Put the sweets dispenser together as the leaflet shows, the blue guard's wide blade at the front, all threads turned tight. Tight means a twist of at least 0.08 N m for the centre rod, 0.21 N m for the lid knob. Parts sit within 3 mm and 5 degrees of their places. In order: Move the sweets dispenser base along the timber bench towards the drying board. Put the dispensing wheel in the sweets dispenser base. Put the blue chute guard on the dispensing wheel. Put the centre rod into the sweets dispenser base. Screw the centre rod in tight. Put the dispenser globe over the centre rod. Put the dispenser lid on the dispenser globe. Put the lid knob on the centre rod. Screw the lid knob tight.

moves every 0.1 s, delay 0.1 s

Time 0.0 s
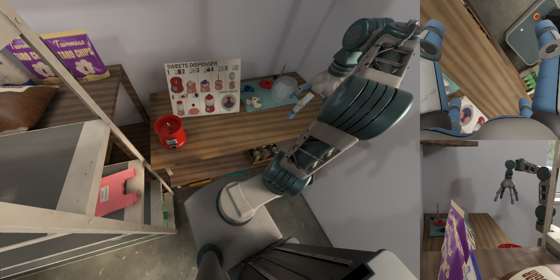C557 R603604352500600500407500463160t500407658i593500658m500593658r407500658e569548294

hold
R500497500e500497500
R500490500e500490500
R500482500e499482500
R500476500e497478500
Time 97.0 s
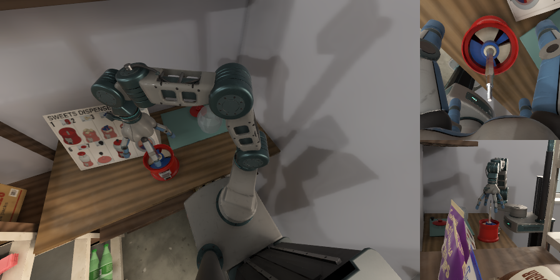C557 R440620322500600500588500548160t500407657i593500657m500594658r406500658e512553314

R500457500
R500462501
R503475511500499500500
R507490524500498500500
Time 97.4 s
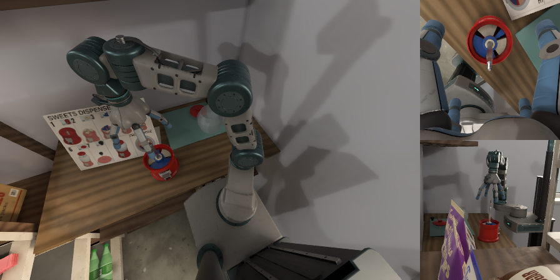C557 R440603323499600500588501548160t500407657i593500657m500594658r406500658e511552314

R515504539500496499500
R521514551500494499500
R527521556500493500500e518497511
R532524557500492500500e519498509
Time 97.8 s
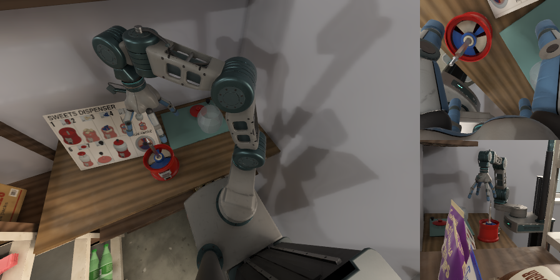C557 R447606341500600500584500554160t500407657i593500657m500594658r406500658e514552318

R537525554500491500500e519499508
R540527552500491500500
R544526548500491500500
R548526545501491500500
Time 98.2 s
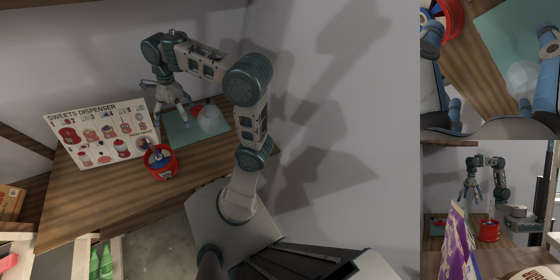C557 R464617363500600499576501565160t500407657i593500657m500594658r406500658e522551322

R550525541501491500500
R552524539501491500500
R551523537501493500500
R549521535501494500500
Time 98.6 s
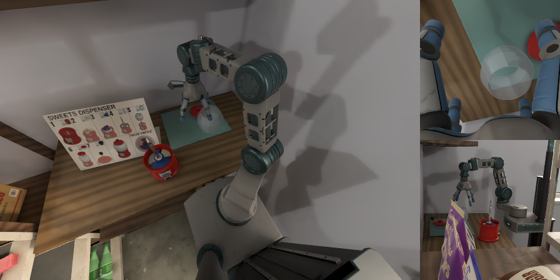C557 R486628381500600500567501574160t500407657i593500657m500594658r406500658e531552325

R538516530
R526512523
R513506513
hold
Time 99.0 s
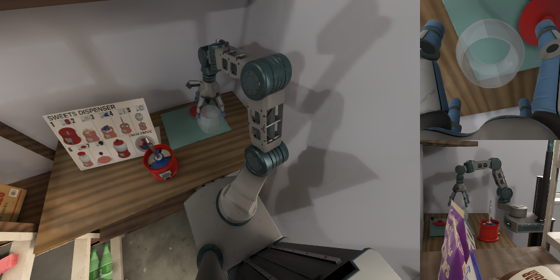C557 R501634392500600500564501577160t500407657i593500657m500594658r406500658e535554330

R500500500
hold
R500500500
hold
R500503499
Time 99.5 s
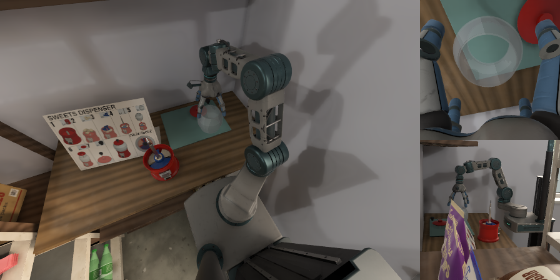C557 R502635392500600500564500577160t500407657i593500657m500594658r406500658e536554330

R499512498
R499521497
R500527498e499506505
R500529499e499508506
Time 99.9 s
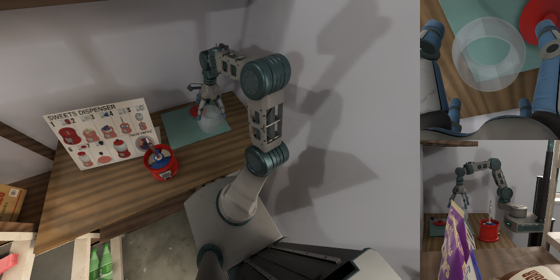C557 R501639392500600500564500577160t500407657i593500657m500594658r406500658e535555331

R500529499e498508507
R500525500
R500517500
R500511500
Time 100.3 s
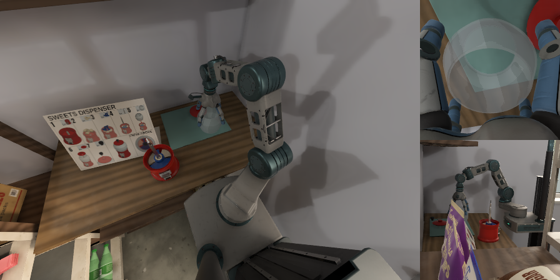C557 R501652391500600500564500577160t500407657i593500657m500594658r406500658e534558334

R500509500
R500508500
hold
hold
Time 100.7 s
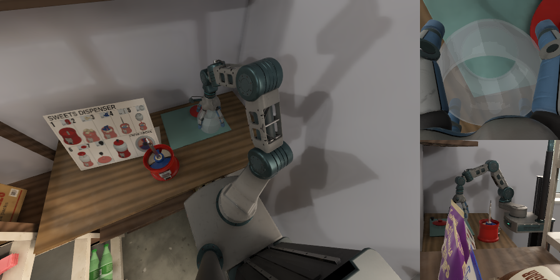C557 R501656391500600500564500577160t500407657i593500657m500594658r406500658e534559335

hold
hold
Rt500506500i495500500m500495500r505500500
hold
Rt500505500i495500500m500496500r504500500
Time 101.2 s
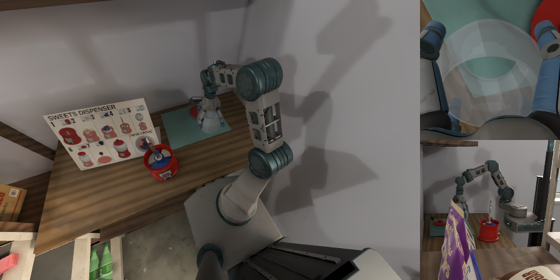C557 R501656391500600500564500577160t500410657i591500658m500591658r409500658e534559335

Rt500505500i495500500m500496500r504500500
Rt500505500i495500500m500496500r504500500
Rt500501500i495500500m500496500r504500500
Rt500502501i498500501m500498501r501500501
Rt500506502i493500502m500493502r507500502
Rt500511502i486500503m500487503r513500503
Rt500512502i484500503m500484503r516500503
R500497500r514500503
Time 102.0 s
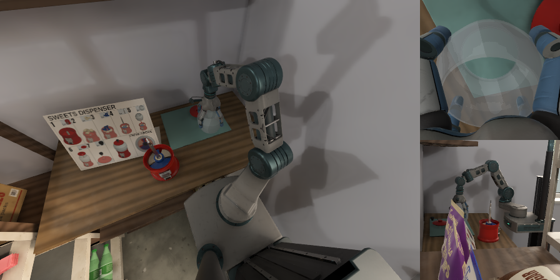C557 R501656391500600500564500577149t500417658i584500658m500585658r415500658e534559335

R500489500t500510502
R498477498500499500500
R494464492
R488455485
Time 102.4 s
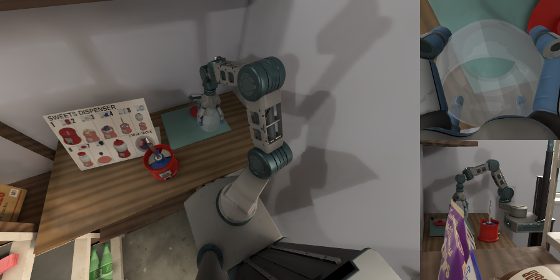C557 R501650390500600500563500577149t500417658i584500658m500585658r415500658e534558333

R481449478500499500500
R475447472499497500500
R472447468499497499500
R470450466499497499500
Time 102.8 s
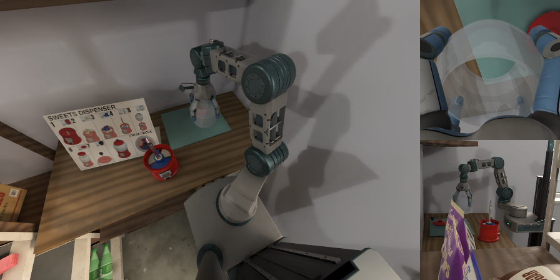C557 R492628381500600500561500579149t500417658i584500658m500585658r415500658e535552324

R468452464500497500500
R468455462499496500500
R468459463499496500500
R468462464500496500500
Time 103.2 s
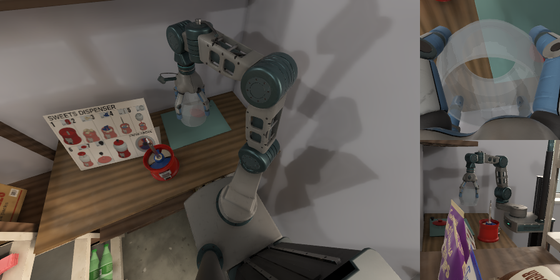C557 R479608366500600500558500582149t500417658i584500658m500585658r415500658e533549318

R466463461500497500500
R465463458499497499500
R462465456499496499500
R461468455499496500500
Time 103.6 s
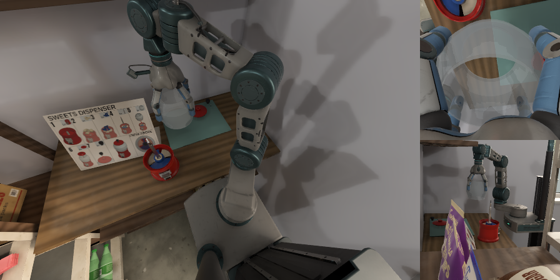C557 R464592349500600500554500584149t500417658i584500658m500585658r415500658e526548317

R460473454500497500500
R461480454500498500500
R465491460499498500500
R472502468
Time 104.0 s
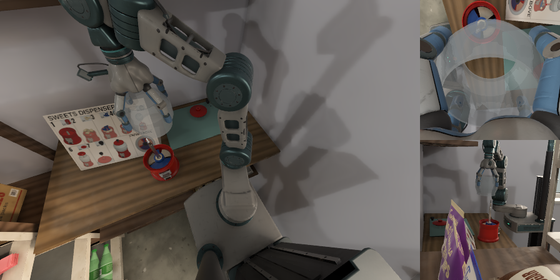C557 R447582330500600501550499586149t500417658i584500658m500585658r415500658e512549316

R483512480
R492516489
R498511496500499501500
hold
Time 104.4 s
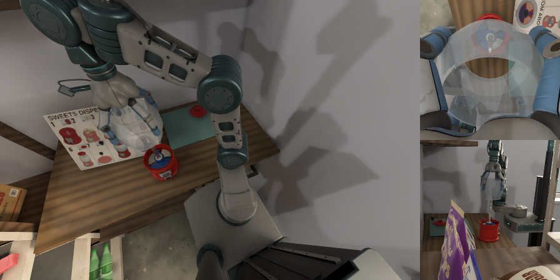C557 R440587322501600500550500587149t500417658i584500658m500585658r415500658e506549314

hold
R500501501
R500511501
R500522500
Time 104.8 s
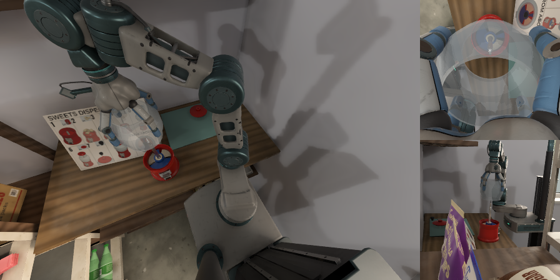C557 R440588322500600500549500587149t500417658i584500658m500585658r415500658e506549314

R500533500
R499540500
R499543501
R500543501
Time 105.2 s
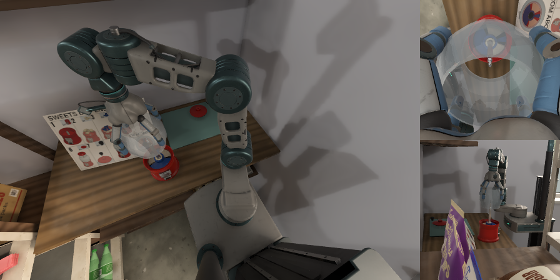C557 R439603322500600500549500587149t500417658i584500658m500585658r415500658e510549314

R500542500
R500541499
R500534500
R501525500
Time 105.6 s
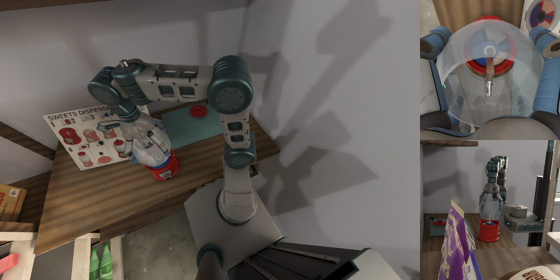C557 R439622322500600500549500587149t500417658i584500658m500585658r415500658e511550315

R501516500
R501511500
R500508500
R500507500
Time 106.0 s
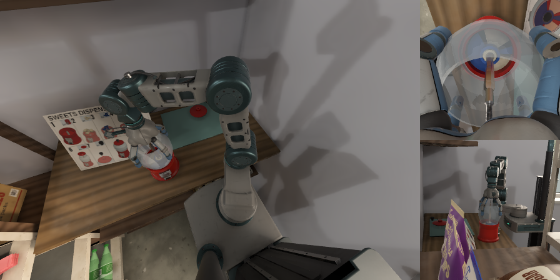C557 R440629322500600500549500587149t500417658i584500658m500585658r415500658e510550315

R500504500
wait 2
R500500500t500505501i492500502m500492502r507500502
Rt500500499i499500500m500501500r499500500
Rt500498500i502500500m500502500r498500500
Rt500496500i504500500m500504500r496500500
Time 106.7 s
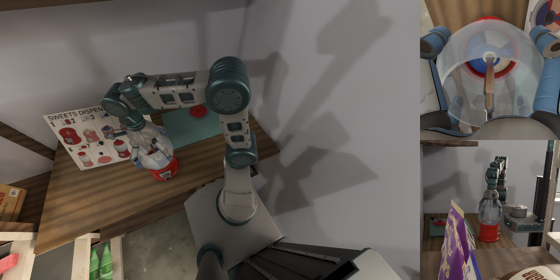C557 R440630322500600500549500587152t500416657i585500657m500587658r414500658e510550315

Rt500492501i508500500m500506500r494500500
Rt500492500i507500500
Rt500496500
Rt500499500i501500500m500501500r499500500
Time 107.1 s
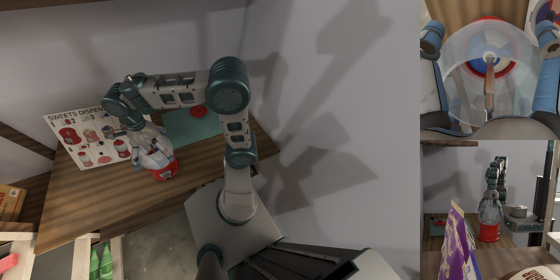C557 R440630322500600500549500587160t500406657i594500657m500593657r407500658e510550315

R500497500
R500490500
R500479500
R500466500
R500461500
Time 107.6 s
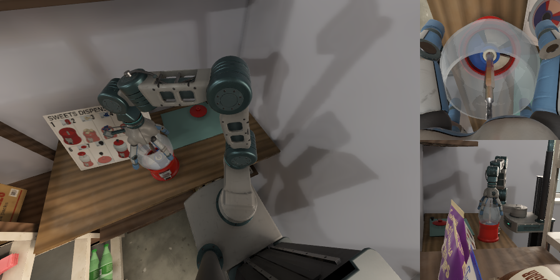C557 R439626322500600500549500587160t500406657i593500657m500593657r407500658e511550315

R500464500
R500468500
R500469501
R502469504e496498495
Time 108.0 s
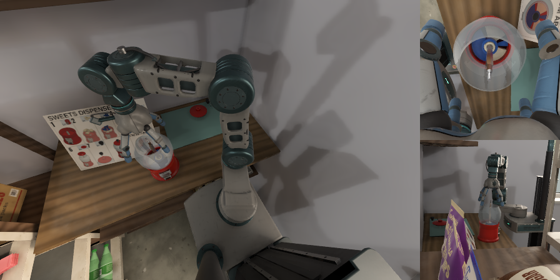C557 R439610322500600500549500587160t500406657i593500657m500593657r407500658e511549314

R504470509e497497495
R508476522
R515485540500499499500
R523497555500498500500
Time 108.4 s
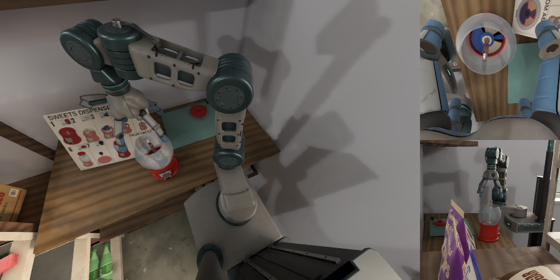C557 R441597327500600500549500587160t500406657i593500657m500593657r407500658e511548314

R525509561500497500500
R524518562501497500500
R523525562501497500500
R523531560501497500500
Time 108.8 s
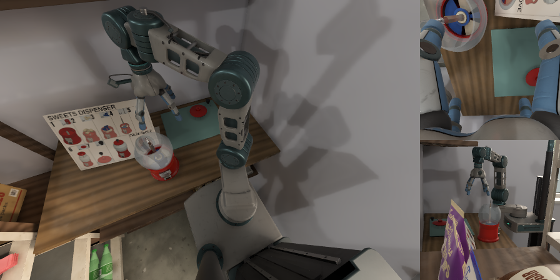C557 R452600352500600499545501589160t500406657i593500657m500593657r407500658e514548318

R522535558500497500500
R522537556500497500500
R521539555500497500500
R520541553501497501500
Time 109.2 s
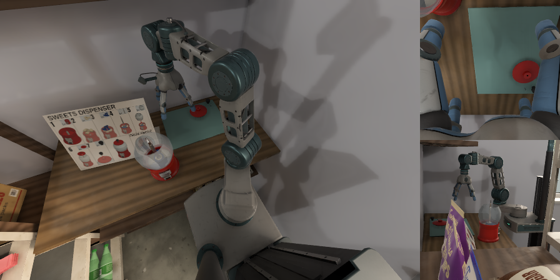C557 R462614376500600499541501591160t500406657i593500657m500593657r407500658e514551327

R520543552501497501500
R520544551501497500500
R519545551501497500500
R519543551501497500500
